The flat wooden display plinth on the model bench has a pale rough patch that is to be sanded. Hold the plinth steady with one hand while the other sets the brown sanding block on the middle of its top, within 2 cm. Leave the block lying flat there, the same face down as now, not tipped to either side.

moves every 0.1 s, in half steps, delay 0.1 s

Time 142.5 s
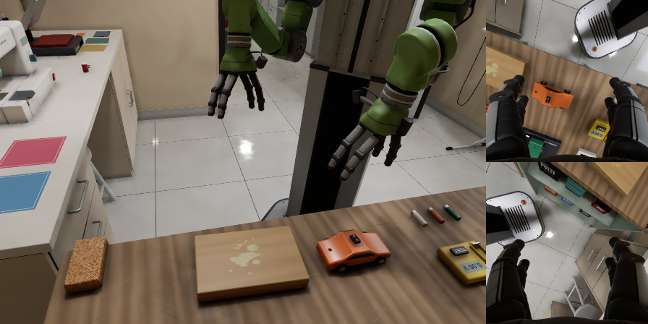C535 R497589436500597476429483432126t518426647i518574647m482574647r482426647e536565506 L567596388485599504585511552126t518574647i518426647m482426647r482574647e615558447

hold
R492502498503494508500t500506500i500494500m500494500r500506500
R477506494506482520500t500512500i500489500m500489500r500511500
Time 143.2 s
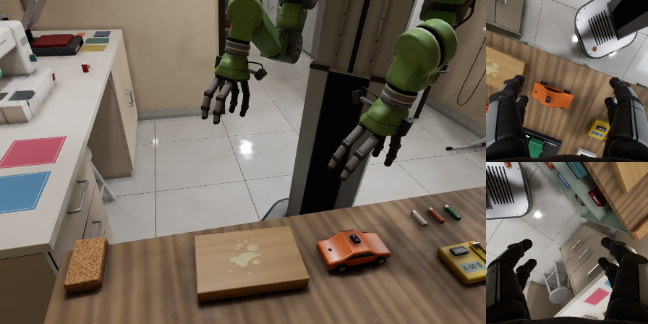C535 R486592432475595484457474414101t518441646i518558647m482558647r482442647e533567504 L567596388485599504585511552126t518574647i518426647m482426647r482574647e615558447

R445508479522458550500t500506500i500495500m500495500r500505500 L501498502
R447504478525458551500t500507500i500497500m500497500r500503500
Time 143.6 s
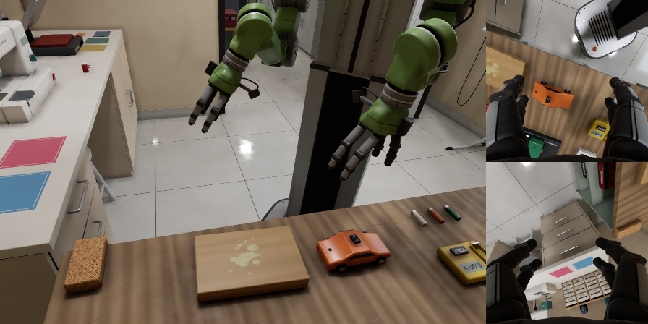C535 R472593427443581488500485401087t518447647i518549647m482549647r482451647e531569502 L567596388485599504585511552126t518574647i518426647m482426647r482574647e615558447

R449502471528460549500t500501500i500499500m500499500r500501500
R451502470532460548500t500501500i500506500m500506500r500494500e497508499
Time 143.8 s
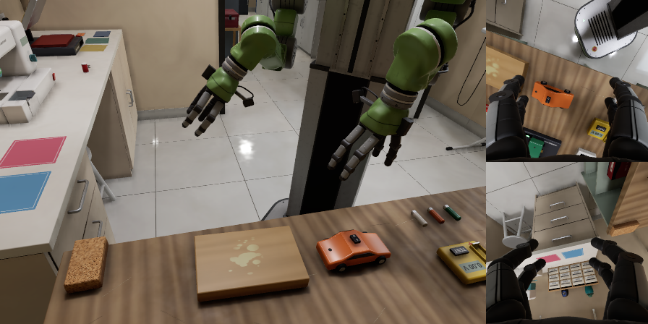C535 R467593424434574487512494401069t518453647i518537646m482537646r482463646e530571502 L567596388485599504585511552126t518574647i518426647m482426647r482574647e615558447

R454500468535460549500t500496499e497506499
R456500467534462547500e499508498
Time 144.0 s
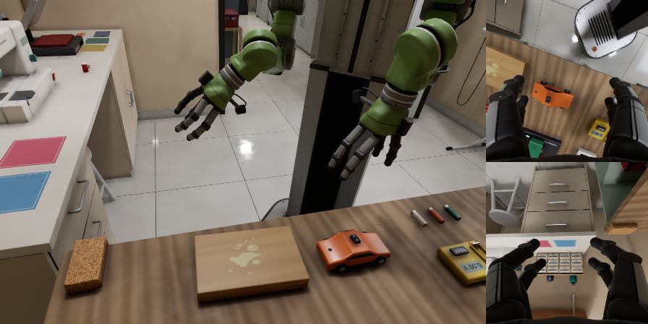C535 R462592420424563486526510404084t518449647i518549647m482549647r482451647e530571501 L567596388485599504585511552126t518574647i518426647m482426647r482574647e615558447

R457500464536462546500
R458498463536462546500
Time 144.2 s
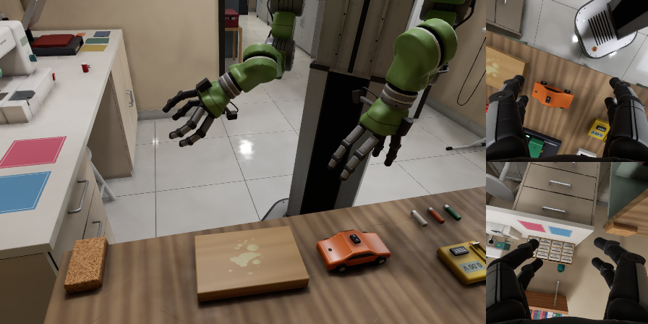C535 R457592416416552482536528411086t518449646i518551647m482551647r482449647e530572501 L567596388485599504585511552126t518574647i518426647m482426647r482574647e615558447

R463498462538462546500 L501500502
R464500461540462545500
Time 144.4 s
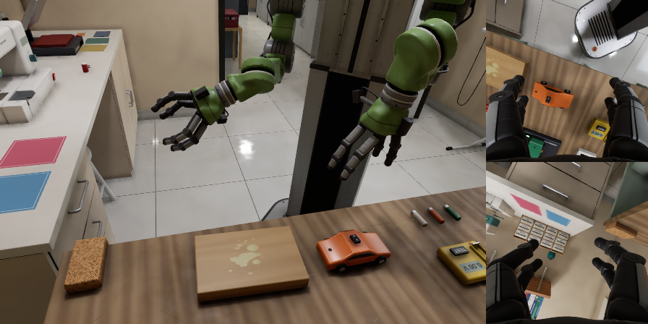C535 R452591411411537475542552425086t518449646i518551647m482551647r482449647e530574500 L567596388485599504585511552126t518574647i518426647m482426647r482574647e615558447

R464500461539464544500
R466498460539464544500
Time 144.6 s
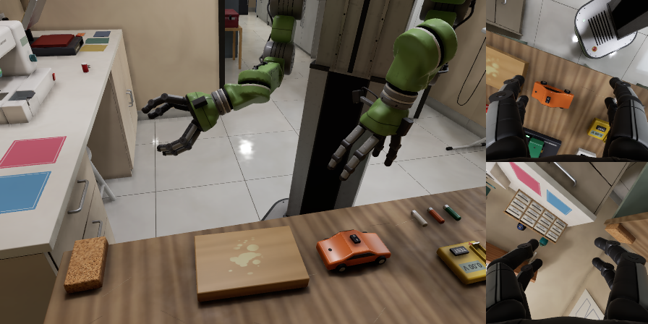C535 R448591407409530470542564436086t518449646i518551647m482551647r482449647e529575499 L567596388485599504585511552126t518574647i518426647m482426647r482574647e615558447

R468500459541464543500
R469500458541466543500
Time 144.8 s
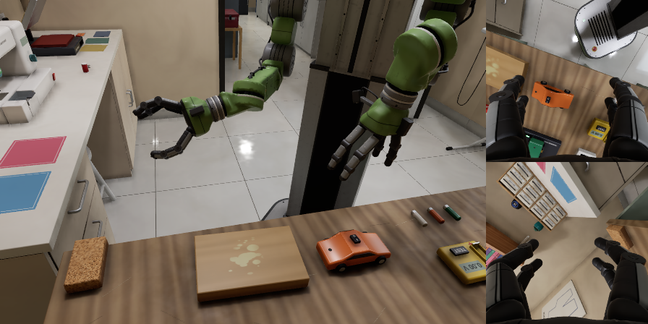C535 R444591401410519460536583457086t518449646i518551647m482551647r482449647e529576498 L567596388485599504585511552126t518574647i518426647m482426647r482574647e615558447

R470500460538466542500 L496498498497498502500
R473498460537466540500 L486498493494498506500
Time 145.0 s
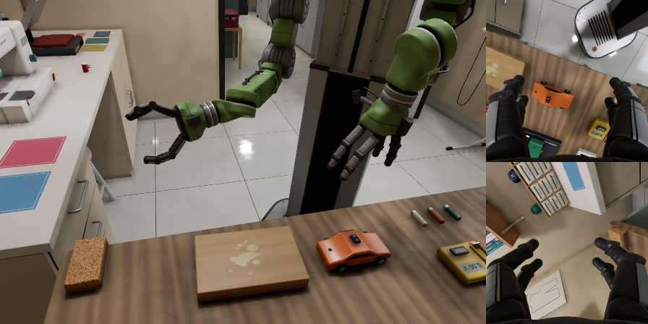C535 R442591397412513453530590469086t518449646i518551647m482551647r482449647e529577496 L567596387485599503584511552126t518574647i518426647m482426647r482574647e615559447

R473498460538468539500 L477494487491496508500
R474500462538470539500 L471492481488494511500
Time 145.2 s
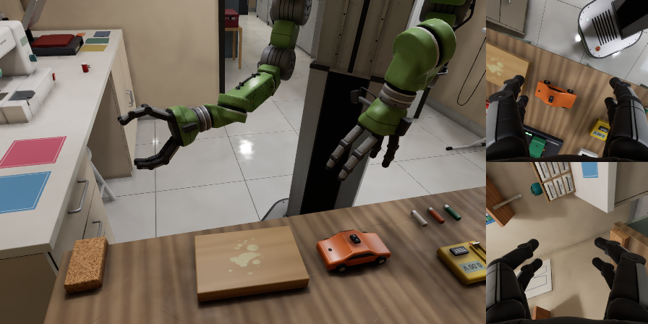C535 R439590392417508445518597486086t518449646i518551647m482551647r482449647e528577494 L564595386482598500583515553126t518574647i518426647m482426647r482574647e615561446

R476500461536468539500 L464486478487494513500
R476500461535468537500 L460480476484492516500
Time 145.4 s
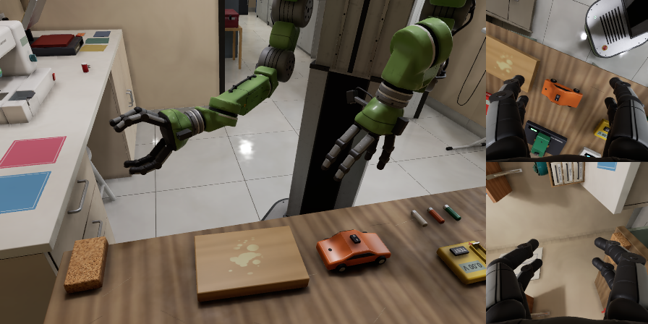C535 R436591386425504434501600504086t518449646i518551647m482551647r482449647e526577491 L559594382476597493581524554126t518574647i518426647m482426647r482574647e614563445

R477502462536468539500 L459474475482492517500
R478502464536468539500 L458472477483492518500
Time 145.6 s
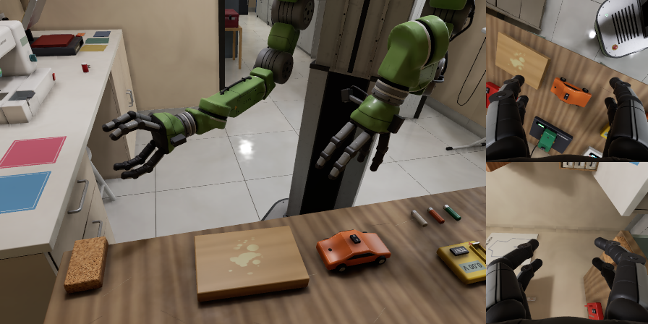C535 R435591382430503428490599514086t518449646i518551647m482551647r482449647e524578488 L555592380472595488578530555126t518574647i518426647m482426647r482574647e613566444

R479502466535468537500 L460470476483492518500
R479500466533468538500 L461468478481492518500
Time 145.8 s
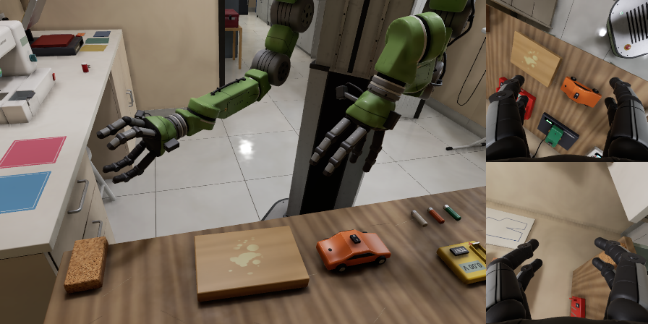C535 R433591378439503421474593524086t518449646i518551647m482551647r482449647e521578485 L551589377466592481574538555126t518574647i518426647m482426647r482574647e613568443

R479502466534468540500 L461468478481492518500
R479500466535466541500 L459468479483492518500
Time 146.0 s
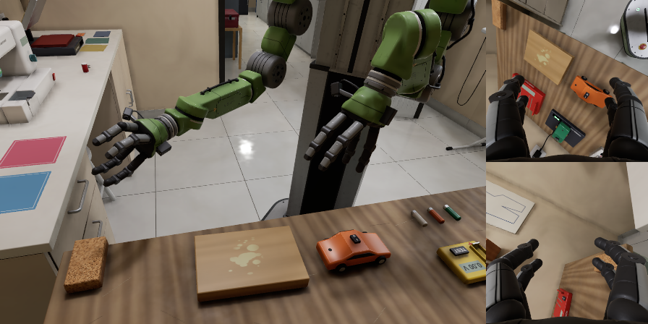C535 R430591373451506413452582533086t518449646i518551647m482551647r482449647e517579482 L545584374460587472569549554126t518574647i518426647m482426647r482574647e612569442

R480500467537464540500 L460468476483490518500
R482500469537462540500 L460470476482490517500
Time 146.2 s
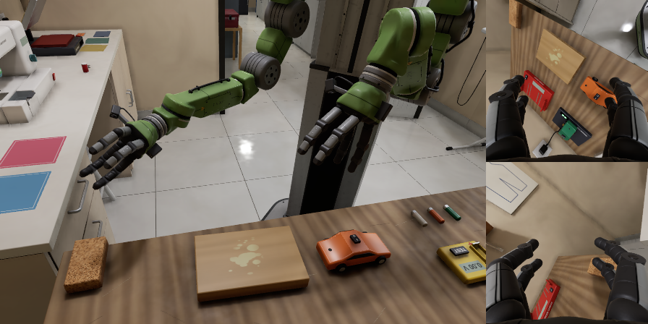C535 R428592370459510410440572535086t518449646i518551647m482551647r482449647e511577478 L541582371457584467564554554126t518574647i518426647m482426647r482574647e611571441

R482498469537462540500 L460472476481492518500
R483498471537460540500 L459474475481492518500
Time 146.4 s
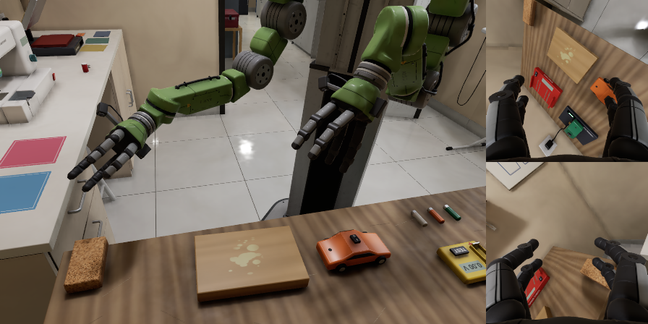C535 R427592366469517406425557534086t518449646i518551647m482551647r482449647e505575474 L537579368453579460559562552126t518574647i518426647m482426647r482574647e610572440

R484496472537458540500 L459480472482492517500
R483494475538458539500 L461490471483492518500
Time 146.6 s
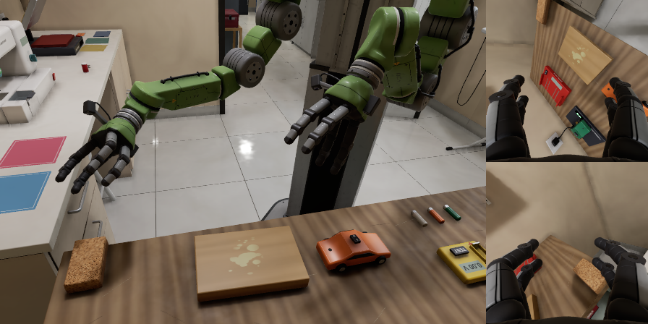C535 R425592363481526405413540528086t518449646i518551647m482551647r482449647e498572470 L532576365450573454554569549126t518574647i518426647m482426647r482574647e609573439

R484492477538458539500 L465498473485494517500
R487490480538458539500 L472504476487494513500
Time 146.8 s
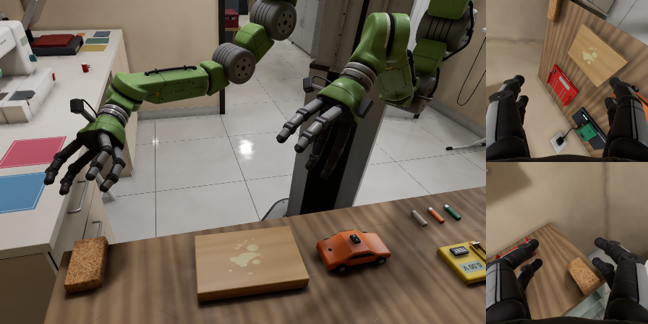C535 R423592360493540408403519515086t518449646i518551647m482551647r482449647e491566465 L526576361446566447547575546126t518574647i518426647m482426647r482574647e609575439

R492488484535462534500 L478508481489494509500
R495488489528468527500 L487510487491496508500
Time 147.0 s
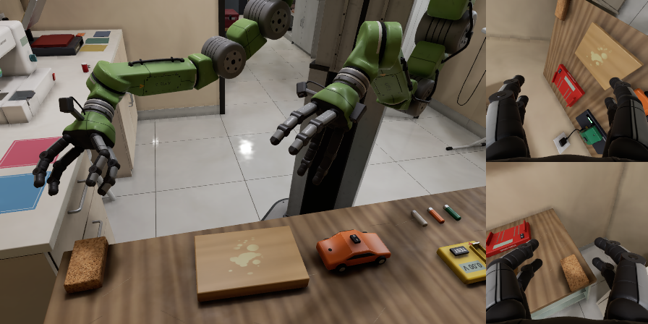C535 R422591358500550413400505504086t518449646i518551647m482551647r482449647e485561460 L524577359445562444544578544126t518574647i518426647m482426647r482574647e608576438

R498492494518478517500 L494508492494498506500
hold
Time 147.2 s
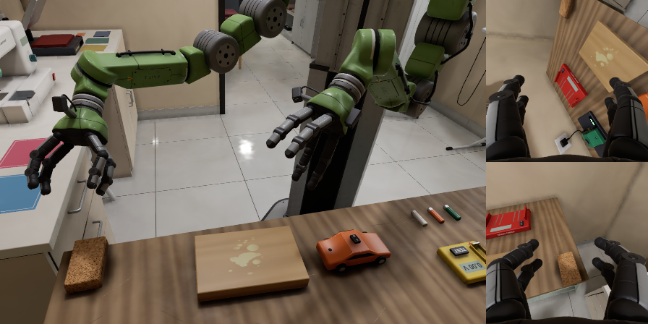C535 R422591358502554416400501498086t518449646i518551647m482551647r482449647e482557458 L523578358444560443542580543126t518574647i518426647m482426647r482574647e609577439

L501500502498500501500
L502498503
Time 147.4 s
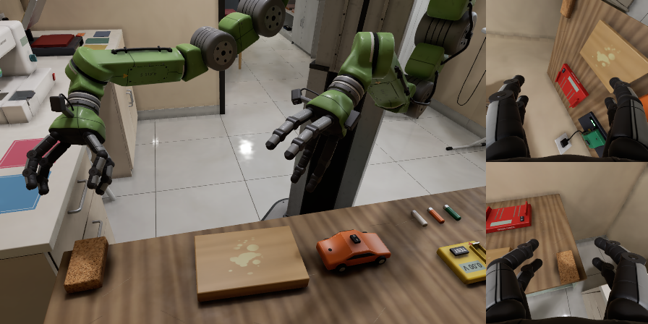C535 R422591358503555417400500497086t518449646i518551647m482551647r482449647e481556457 L523578358444560443542580543126t518574647i518426647m482426647r482574647e609577439

R501496502
hold
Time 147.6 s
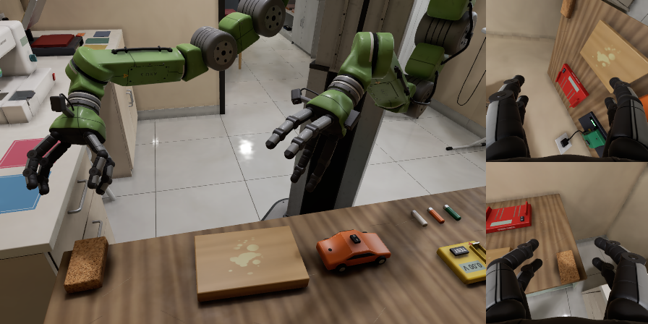C535 R421591358503555417400500497086t518449646i518551647m482551647r482449647e481556457 L523578358444560442542580543126t518574647i518426647m482426647r482574647e609577439

L503500501
R504496502 L506500501
hold
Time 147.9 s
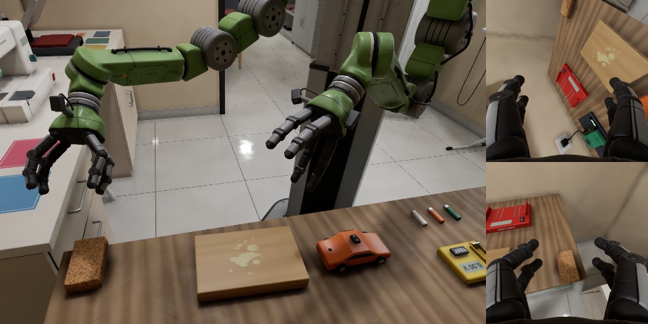C535 R422591358503555417400500497086t518449646i518551647m482551647r482449647e481556457 L524578358444560443542580543126t518574647i518426647m482426647r482574647e609577439

hold
R503498501 L503498501
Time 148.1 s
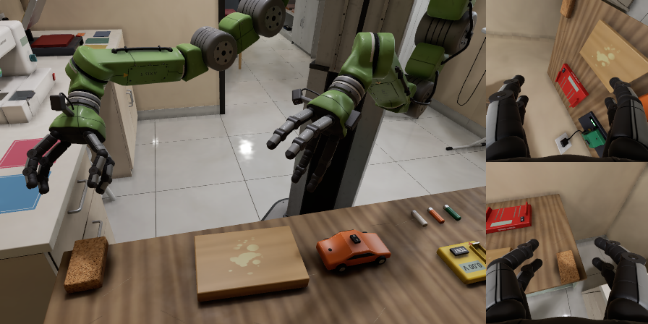C535 R422591358503555416400500497086t518449646i518551647m482551647r482449647e481556458 L524578358444560443542580543126t518574647i518426647m482426647r482574647e609577439

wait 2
R503506501e499512498 L503508501e500504500
R503522501e499528498 L503524501e500518500
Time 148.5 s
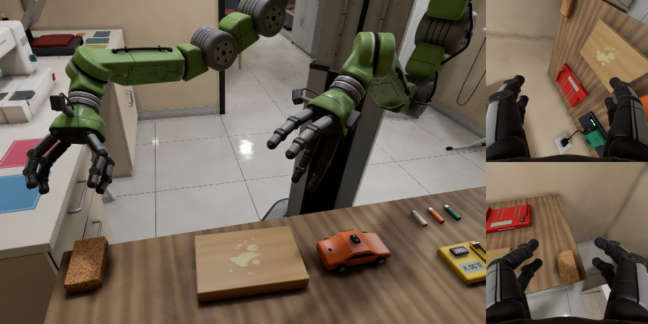C535 R422591358503555416400500497086t518449646i518551647m482551647r482449647e481557457 L524578358444560443542580543126t518574647i518426647m482426647r482574647e609577439

R503538501e499538498 L503538501e500534500
R501546502e499540498 L501548502e501542502
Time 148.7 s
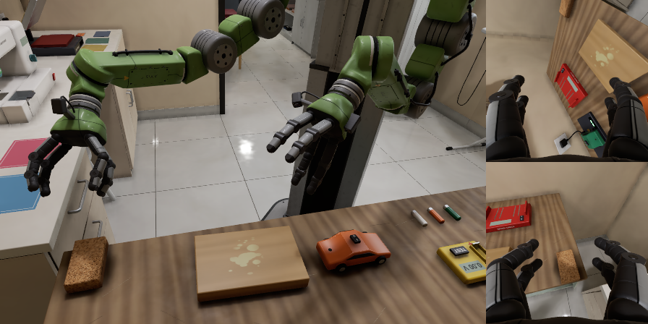C535 R422595358503555417400501497086t518449646i518551647m482551647r482449647e481561457 L524581358444560443542580543126t518574647i518426647m482426647r482574647e610581440

R501546502e499540498 L501550502e501542502
R501540502e499538498 L503542501e500542500
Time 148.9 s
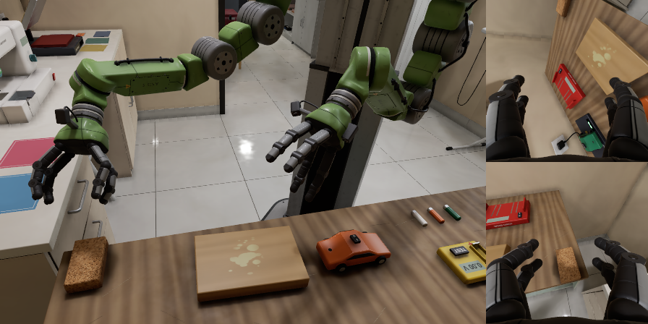C535 R422600358503555417400501497086t518449646i518551647m482551647r482449647e481566457 L524587358444560443542580543126t518574647i518426647m482426647r482574647e610586440

R503536501e499538498 L503536501e498540497
R503536501e499538498 L503536501e498540497
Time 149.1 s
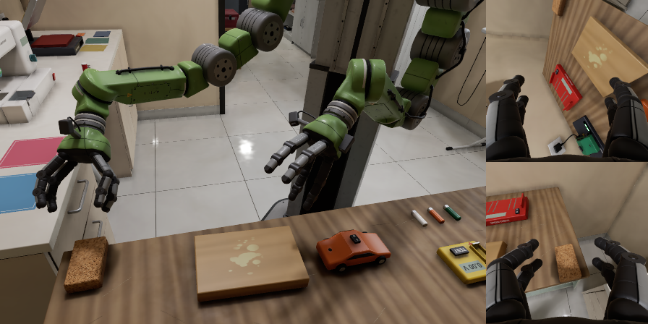C535 R421604358503555416400501497086t518449646i518551647m482551647r482449647e481570457 L524592358444560443542580543126t518574647i518426647m482426647r482574647e610590440

R503536501e499538498 L503538501e499540498
R503536501e499538498 L503538501e499540498
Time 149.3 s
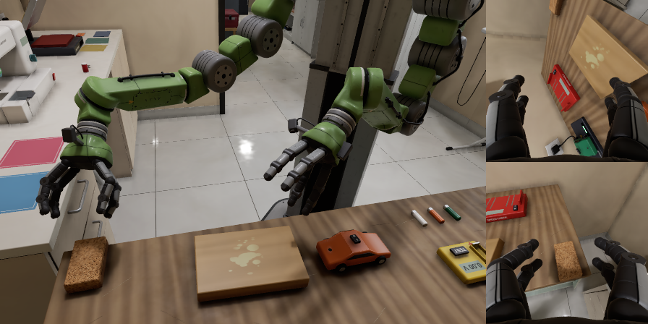C535 R422609358503555416400501497086t518449646i518551647m482551647r482449647e481575457 L524596358444560443542580543126t518574647i518426647m482426647r482574647e610594440

R503534501e499538498 L501536502e498538497
R501526502e499536498 L501526502e495536496
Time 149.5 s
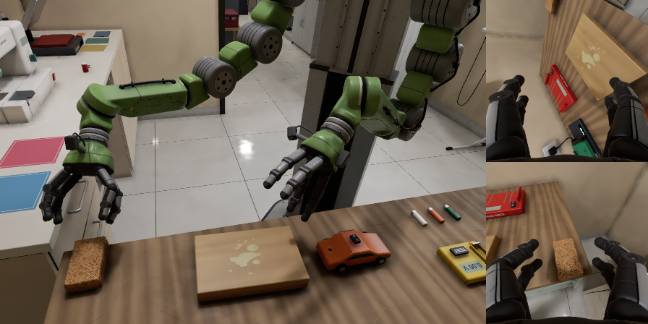C535 R422614358503555416400501497086t518449646i518551647m482551647r482449647e481579457 L524601358444560443542580543126t518574647i518426647m482426647r482574647e610598440

R501510502e499522498 L503512501e494524494
hold
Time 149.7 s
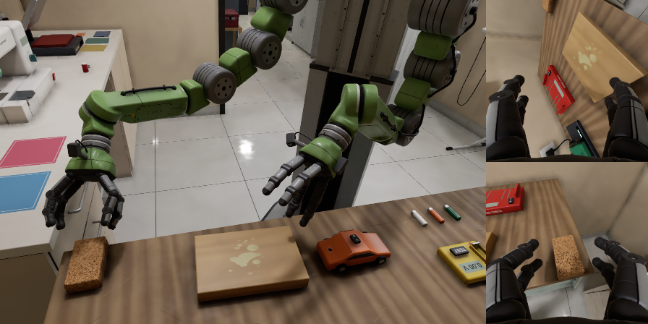C535 R422616358503555417400500497086t518449646i518551647m482551647r482449647e481582457 L524603358444560443542580543126t518574647i518426647m482426647r482574647e609602439

hold
R504500502
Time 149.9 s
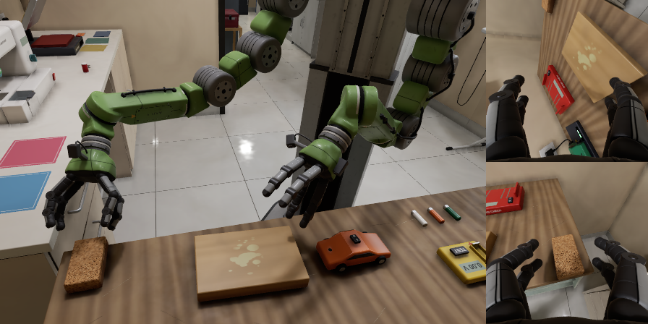C535 R422615358503555416400500497086t518449646i518551647m482551647r482449647e481582457 L524602358444560442542580543126t518574647i518426647m482426647r482574647e609601439

hold
R502500499
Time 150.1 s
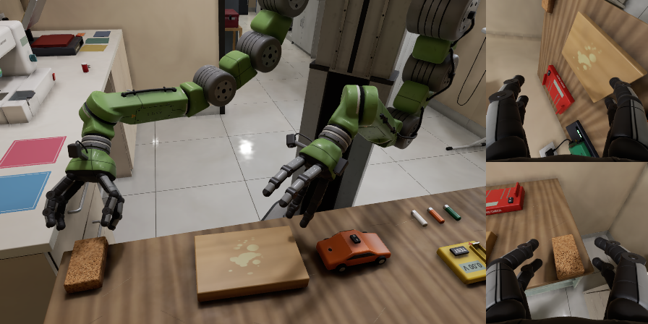C535 R422615358503555416400500497086t518449646i518551647m482551647r482449647e481582457 L524603358444560442542580543126t518574647i518426647m482426647r482574647e609601439

R504508488501500502500 L494504494
R507518474 L487508485
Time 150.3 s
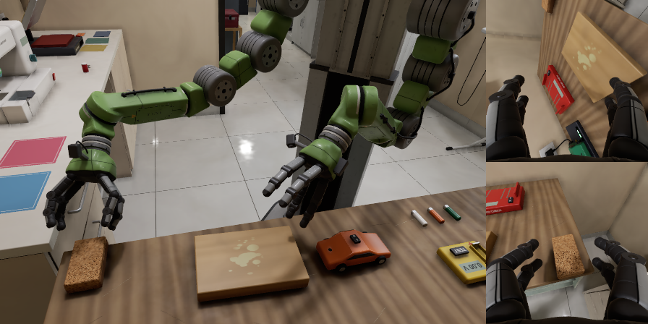C535 R422616357503555417400500497086t518449646i518551647m482551647r482449647e481581457 L523603357444560442542580543126t518574647i518426647m482426647r482574647e609602439

R508532461 L483516478
R508544458 L483526478
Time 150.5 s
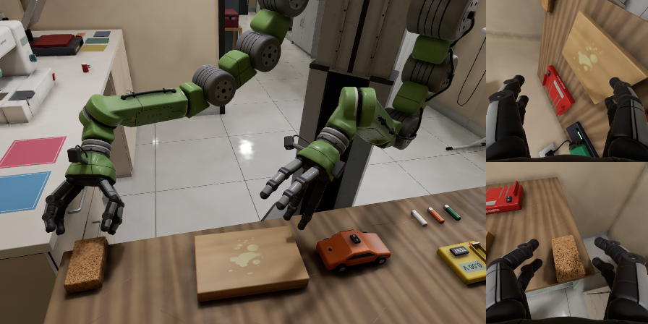C535 R422618354503555417400500497086t518449646i518551647m482551647r482449647e480580454 L522604356444560442542580543126t518574647i518426647m482426647r482574647e607602437

R505546468 L486532483
R505544479t500505500i500498500m500498500r500502500 L491536489
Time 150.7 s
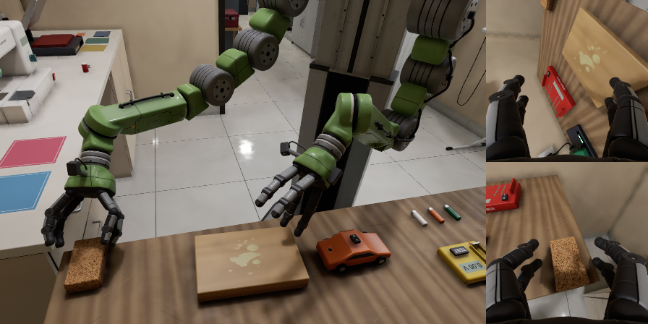C535 R423625348503555417400500497086t518449646i518551647m482551647r482449647e479578451 L519608353444560443542580543126t518574647i518426647m482426647r482574647e606602436

R503534491t500511500i500493500m500493500r500507500 L495532496
R503524498t500514500i500488500m500488500r500512500 L499526498
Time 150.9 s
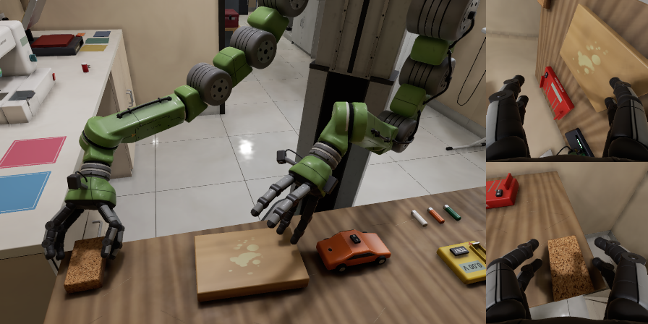C535 R423629347503555417400500497083t518451646i518550647m482550647r482450647e478577449 L518611352444560443542580543126t518574647i518426647m482426647r482574647e606603437

R503512501t500509500i500488500m500488500r500512500 L500518500
Ri500489500m500489500r500511500 L502512499
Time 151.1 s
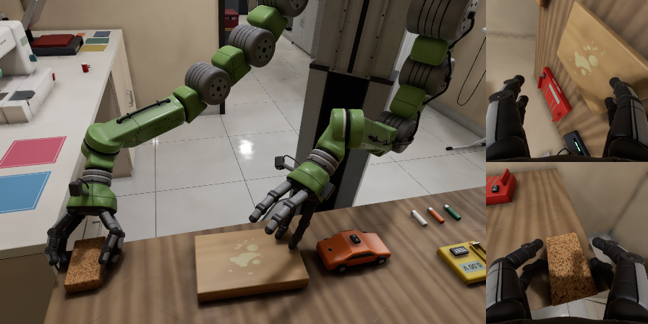C535 R423631347503555417400500497064t518462646i518541647m482541647r482459647e477577449 L518614352444560442542580543126t518574647i518426647m482426647r482574647e607603437

Rt500504500i500495500m500495500r500505500
Rt500501500
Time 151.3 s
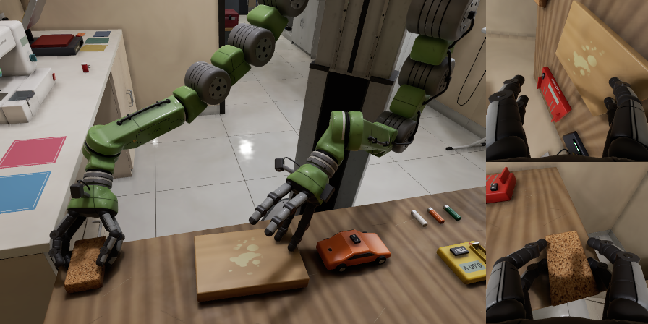C535 R423631347502555417400500497059t518462646i518537647m482538647r482462647e477577449 L518614352444560443542580543126t518573647i518426647m482426647r482572647e606603437

Rt500511498i500484497m500482497r500518497 L500508500t500502499r500502499
R503496501t500521495i500469491m500467491r500533491 Lr500503499
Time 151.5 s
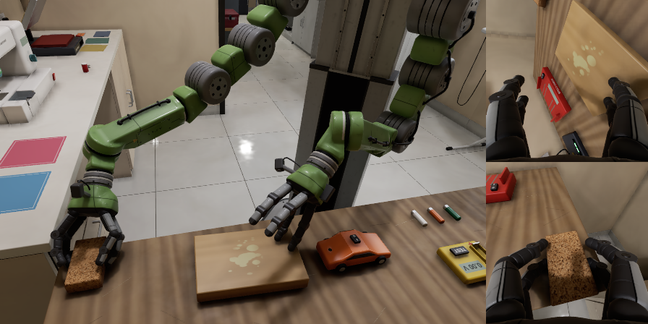C535 R423631347502555417400500497053t518465646i518534646m482538647r482462647e477576449 L518614352444560443542580543126t518572647i518426647m482426647r482572647e606603437

R507480503t500524493i500465488m500461487r500539487 Lt500503499
R514462503t500493502i500511502m500497500r500503500 Lr500504499
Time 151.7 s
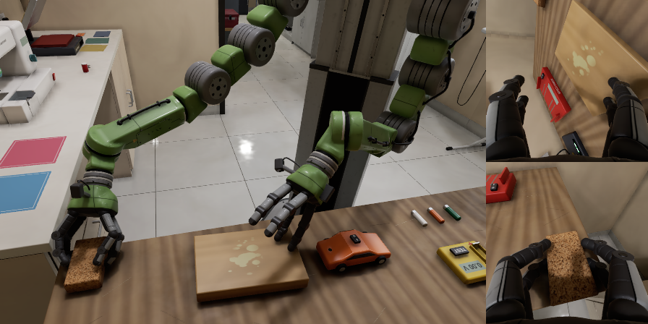C535 R423631347502555417400500497024t518478644i518517642m482536647r482463647e478577449 L518614352445560443542580543126t518572647i518426647m482426647r482572647e606603437

R537448502500494500500r500504500 Lt500504499
R563444501500484500500m500497500
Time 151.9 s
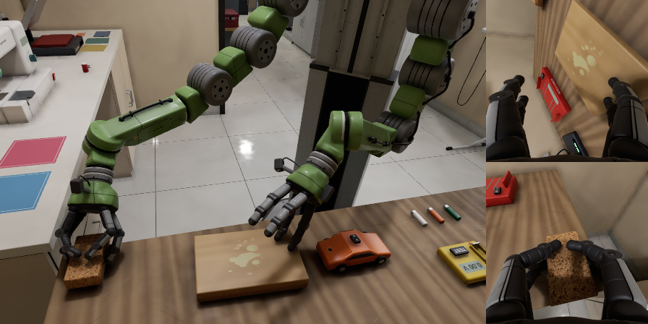C535 R427624347504555417400500496035t518472646i518523645m482537647r482462647e481580451 L518614352445560443542580543126t518573647i518426647m482426647r482572647e606603436

R584448504500474500500m500495500r500506499 L503508501r500504498
R597456505500468500500 Lt500504498
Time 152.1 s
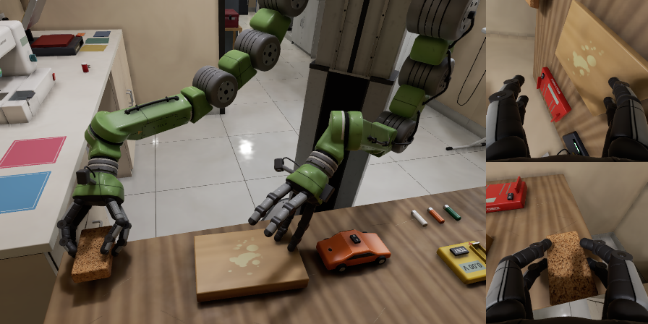C535 R433620348508556417401499490050t518467647i518532646m482538647r482462647e485582452 L518614352445560443542580543126t518573647i518426647m482426647r482573647e606603436

R606468504500464500500m500493499r500507499 Lr500505498
R609476504500462500500r500508499 Lt500505498r500505498
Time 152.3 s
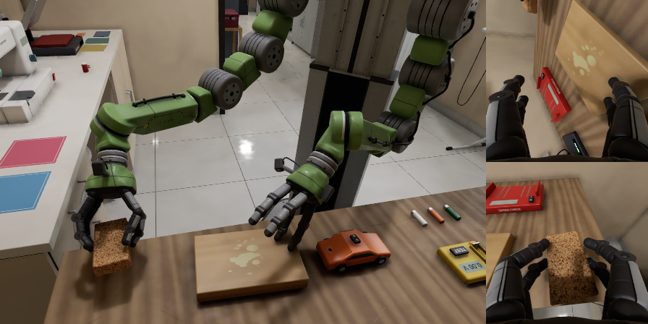C535 R444616348518556419402499478052t518466647i518534646m482538647r482462647e488583453 L518614352444560443542580543126t518573647i518426647m482426647r482573647e606603436

R610484506499462498500m500492499
R612490505501462497500m500491499r500509499
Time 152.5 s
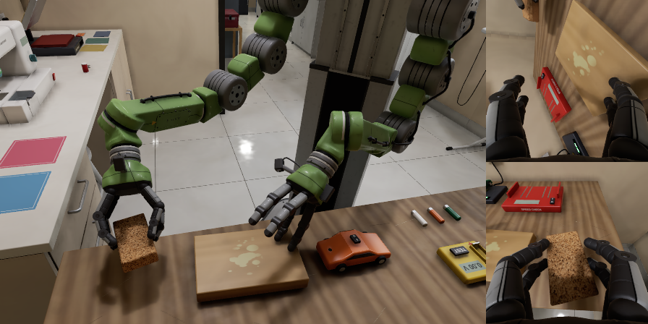C535 R458613349531556423407499462053t518466647i518534646m482538647r482463647e491584454 L518614352444560443542580543126t518573647i518426647m482426647r482573647e606603436

R613494503502462499500 Lr500505497
R613498503500462500500m500490499r500510499 Lt500505498
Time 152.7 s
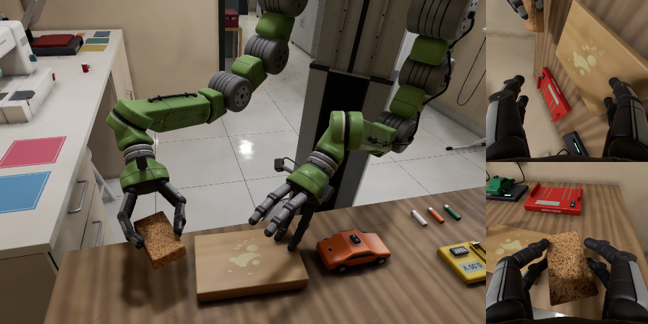C535 R471613349541556428413500450053t518466647i518534646m482538647r482463647e494585453 L518614352444560443542580543126t518573647i518426647m482426647r482573647e606603436

R613502503499462498500m500489499 Lr500506498
R612508505499462498500m500489498r500511498
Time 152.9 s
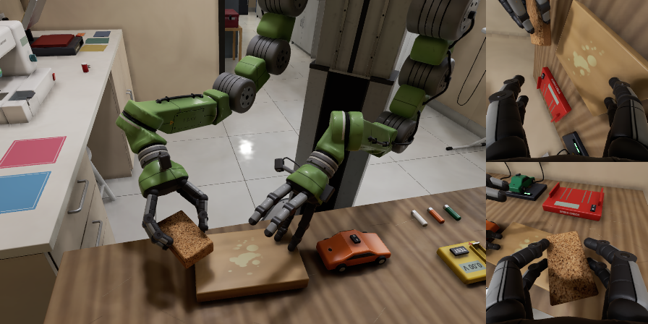C535 R480613350548556432419499442053t518466647i518534646m482538647r482463647e497585453 L518614352444560443542580543126t518573647i518426647m482426647r482574646e606603436

R604514505499464498500m500488498r500512498
R596520503501466497500 Lt500505498
